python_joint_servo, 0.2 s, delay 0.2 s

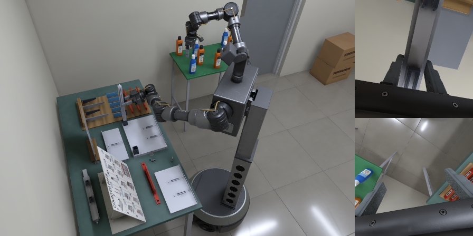R joints -34 137 37 105 -72 34 138, 481 -413 1256, 0 0 -100, 0 100 0, 110. L joints 69 -4 -98 49 22 -98 88, 758 125 1089, 69 70 -20, -71 70 0, 38. Torso joints 859. Base. Camera -121 1321 2428, 26 -65 -72, -92 -39 3
right.servo_j([-0.592, 2.388, 0.645, 1.825, -1.260, 0.593, 2.414])
right.gripper.move(0.110)
left.servo_j([1.206, -0.064, -1.710, 0.856, 0.379, -1.704, 1.542])
left.gripper.move(0.038)
torso.move(0.859)
base.move(0.000, 0.000, 0.000)

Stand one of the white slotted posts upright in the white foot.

right.servo_j([-0.593, 2.389, 0.645, 1.824, -1.259, 0.593, 2.414])
left.servo_j([1.206, -0.066, -1.708, 0.850, 0.378, -1.700, 1.542])
left.gripper.move(0.052)
